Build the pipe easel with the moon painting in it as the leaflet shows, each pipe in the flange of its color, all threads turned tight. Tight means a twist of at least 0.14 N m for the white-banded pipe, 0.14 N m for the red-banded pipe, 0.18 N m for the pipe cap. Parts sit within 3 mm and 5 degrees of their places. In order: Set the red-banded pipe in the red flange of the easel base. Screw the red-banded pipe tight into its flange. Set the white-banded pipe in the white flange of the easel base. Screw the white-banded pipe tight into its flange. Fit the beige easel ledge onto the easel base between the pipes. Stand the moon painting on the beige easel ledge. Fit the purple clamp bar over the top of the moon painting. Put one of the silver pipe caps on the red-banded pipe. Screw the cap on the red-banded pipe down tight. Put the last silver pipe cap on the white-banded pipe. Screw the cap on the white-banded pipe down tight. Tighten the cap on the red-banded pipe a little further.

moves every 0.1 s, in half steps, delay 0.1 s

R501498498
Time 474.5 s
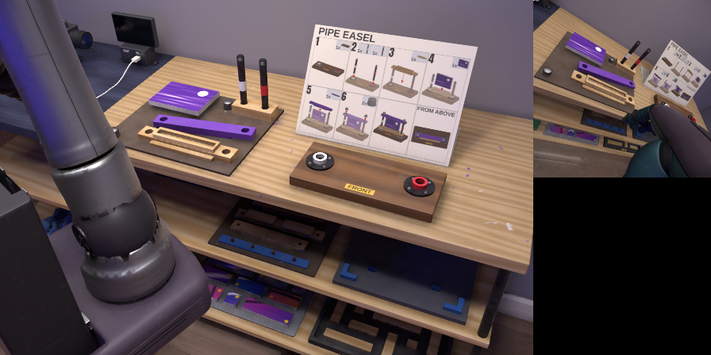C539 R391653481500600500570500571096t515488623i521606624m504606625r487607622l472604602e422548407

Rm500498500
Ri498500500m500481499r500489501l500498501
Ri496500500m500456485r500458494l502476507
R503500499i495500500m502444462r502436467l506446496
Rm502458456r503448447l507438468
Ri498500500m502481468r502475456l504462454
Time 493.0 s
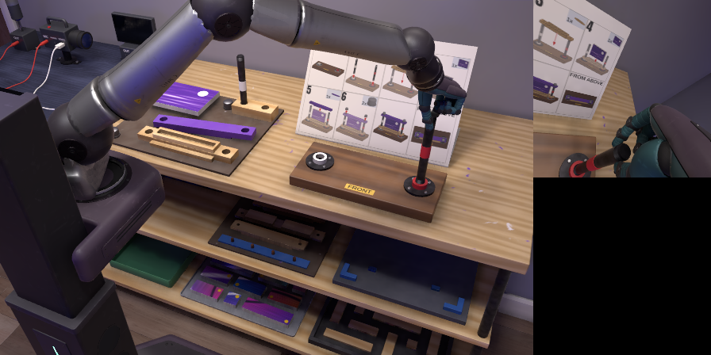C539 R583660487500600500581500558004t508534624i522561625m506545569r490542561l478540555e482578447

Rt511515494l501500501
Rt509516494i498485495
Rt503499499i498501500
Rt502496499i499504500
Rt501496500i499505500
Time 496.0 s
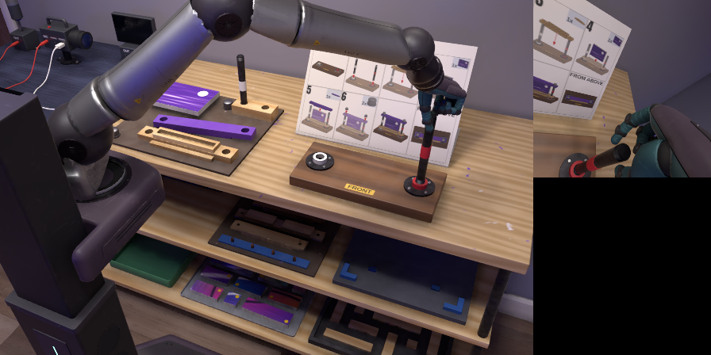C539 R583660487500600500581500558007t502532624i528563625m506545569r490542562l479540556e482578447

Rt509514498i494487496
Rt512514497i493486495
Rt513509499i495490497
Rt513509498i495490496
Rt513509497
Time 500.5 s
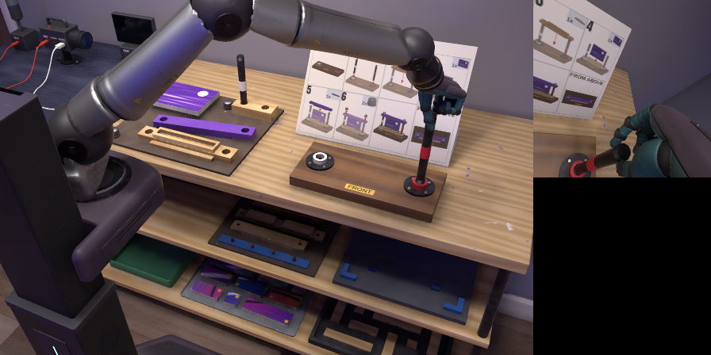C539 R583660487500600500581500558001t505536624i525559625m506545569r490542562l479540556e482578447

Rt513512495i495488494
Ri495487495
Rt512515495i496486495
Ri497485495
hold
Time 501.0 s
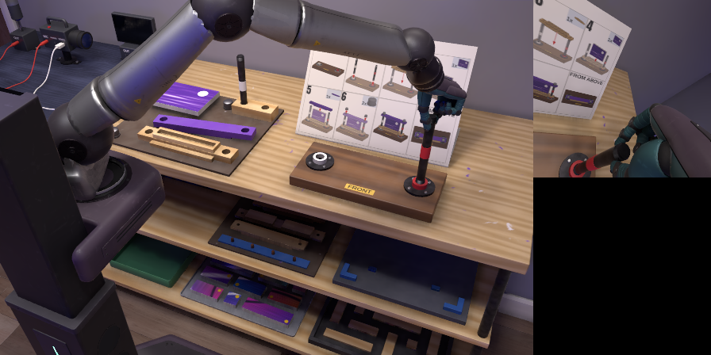C539 R583660487500600500581500558006t514532624i518562625m506545569r490542562l479540556e482578447

Rt502498500i498502500
Rt501495499i499505500
Rt499496499i500505500
Rt494498500i506502500
Rt488502500i511498500
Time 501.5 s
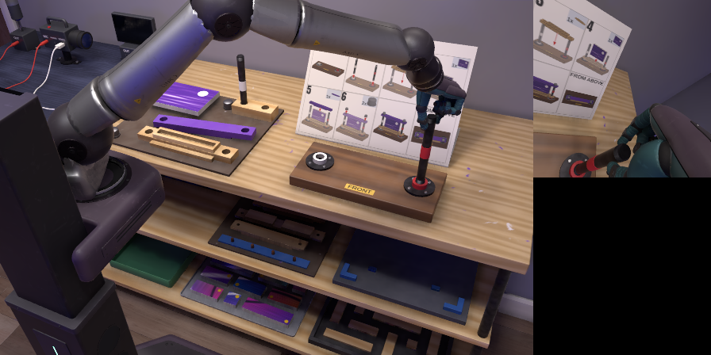C539 R583660487500600500581500558013t516528624i515567625m506545569r490542562l479540556e482578447

Rt486506500i514494500
Rt490508499i509493499
Rt499510499i502491498
Rt508513499i495487497
Rt512514498i493485496
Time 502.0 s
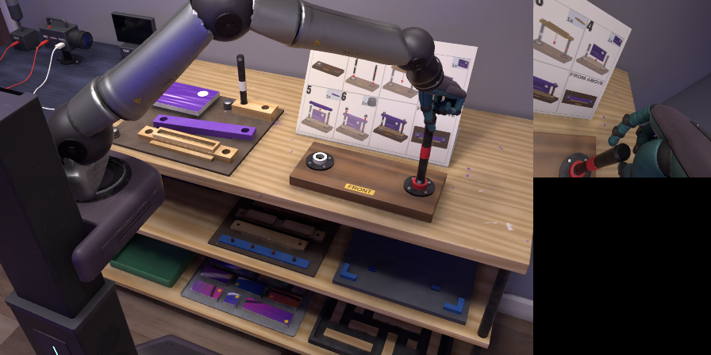C539 R583660487500600500581500558000t502537623i529558624m506545569r490542562l479540556e482578447

Rt512509499i494489497
Rt512509498i494490496
Rt513509497
R496500499i494489495
Rt513512496
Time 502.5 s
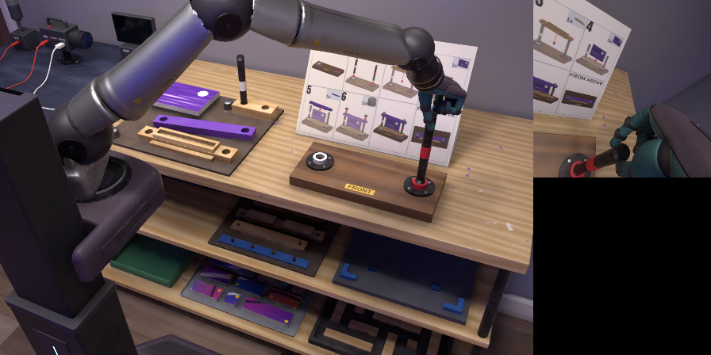C539 R583660487500600500581500558002t506535624i525559625m506545569r490542562l479540556e482578447

Rt513513495i495487494
R496500499i495487494
Rt511515494
Rt509516494i498485495
Rt503499499i498501500
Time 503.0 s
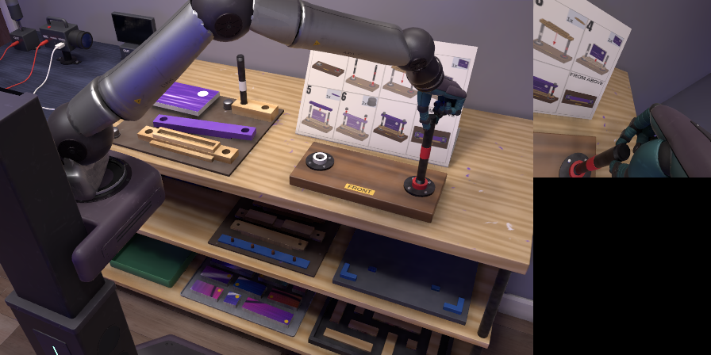C539 R583660487500600500581500558007t514532624i516562625m506545569r490542562l479540556e482578447

Rt502496500i499504500
Rt501496500i499505500
Rt496498500i503503500
Rt490501500i509500500
Rt486505500i514496500
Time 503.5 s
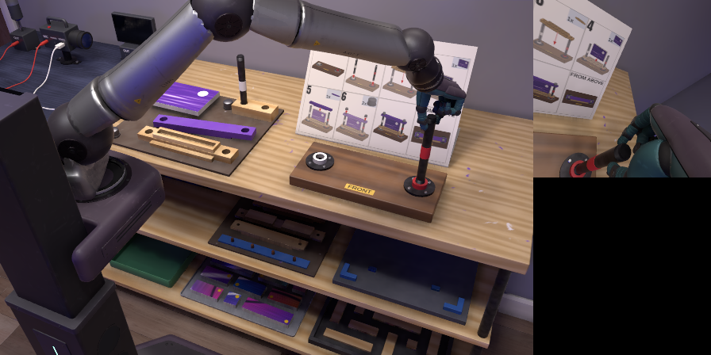C539 R583660487500600500581500558013t514528624i517567625m506545569r490542562l479540556e482578447

Rt487507500i512494500
Rt495508499i505492499
Rt504511499i497488498
Rt511514498i493485496
Rt513509499i494489496
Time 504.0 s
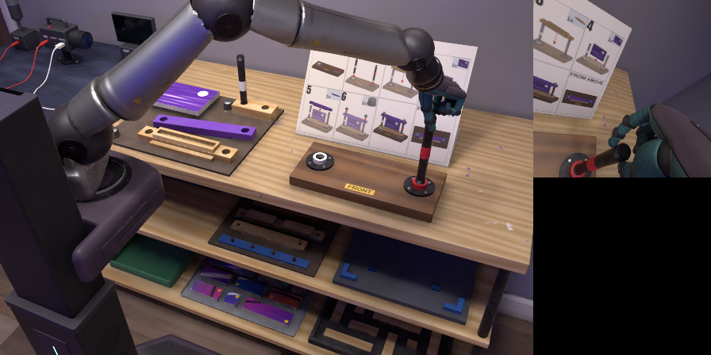C539 R583660487500600500581500558000t503537624i528557625m506545569r490542562l479540556e482578447

hold
Rt513509498i495490496
Rt512510497i494489495
Rt513511496i494489495
Rt513512495i494488494
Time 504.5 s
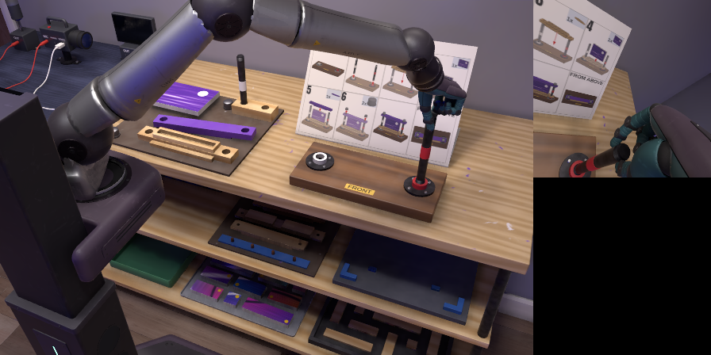C539 R583660487500600500581500558002t506535624i525560625m506545569r490542562l479540556e482578447

Rt513514495i495487495
Ri496486495
Rt510516494
Rt504500500i497500500
Rt502497499i498503499
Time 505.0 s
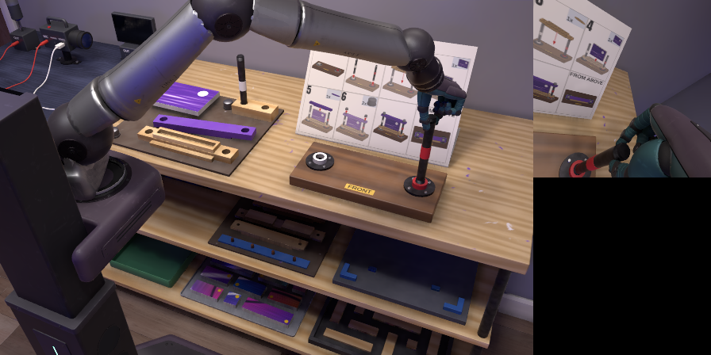C539 R583660487500600500581500558007t515532624i516563625m506545569r490542562l479540556e482578447

Rt502496499i499505499
Rt499497499i501504499
Rt493499500i507501500
Rt487503500i512497500
Rt486507500i513493500
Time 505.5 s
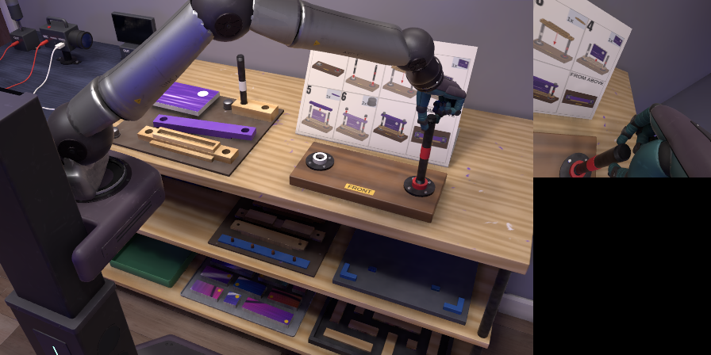C539 R583660487500600500581500558013t512528624i519567625m506545569r490542562l479540556e482578447

Rt491508500i508493500
Rt501510500i500490499
Rt509513499i494487497
Rt512514497i493486495
Rt512509498i494490496
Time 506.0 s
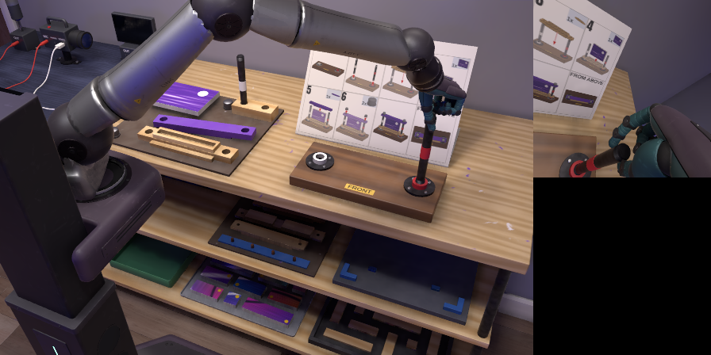C539 R583660487500600500581500558000t503537624i527557625m506545569r490542562l479540556e482578447

Rt513509498
Ri495490496
Rt513511496i495489495
Rt513512495i495488495
Rt513513495i495487495
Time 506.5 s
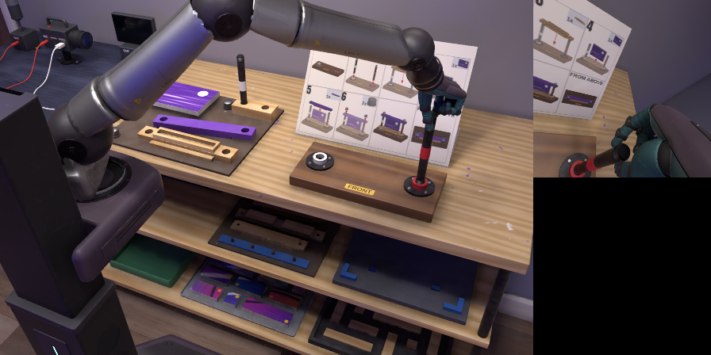C539 R583660487500600500581500558003t507534624i523560625m506545569r490542562l479540556e482578447

Rt512515495i496486495
Rt510516494
Rt509517494i499485495
Rt503499499i497502499
R496498501t503496499i498505499
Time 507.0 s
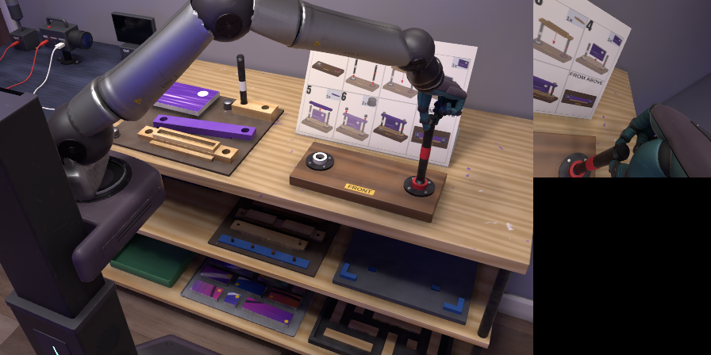C539 R583660487500600500581500558007t515532624i517562625m506545569r490542562l479540556e482578446

Rt501496500
Rt496498500i505503500
Rt489501500i510499500
Rt485506500i513495501
Rt489508500i510493500
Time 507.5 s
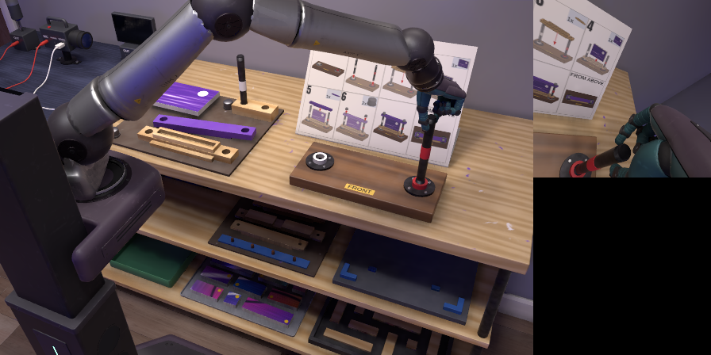C539 R583660487500600500581500558012t509529624i523566625m506545569r490542562l479540556e482578447

Rt497509499i503491499
Rt506512499i496488497
Rt511514498i493485496
Rt513509499i494490497
hold
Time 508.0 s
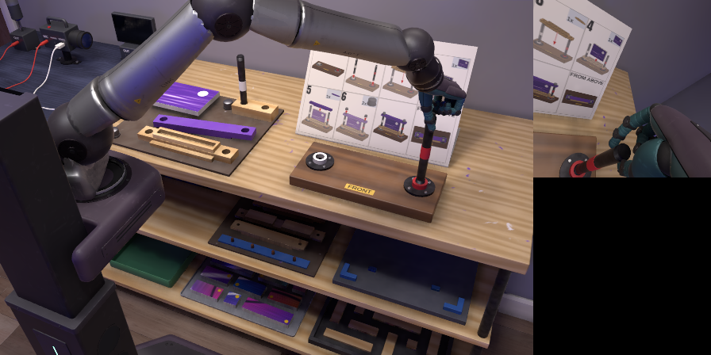C539 R583660487500600500581500558000t503538624i527557625m506545569r490542562l479540556e482578447

R498500499t513509497i495490495
Rt512511496i495489495
Rt512512495i494489494
Rt512513495i494488495
Rt512515495
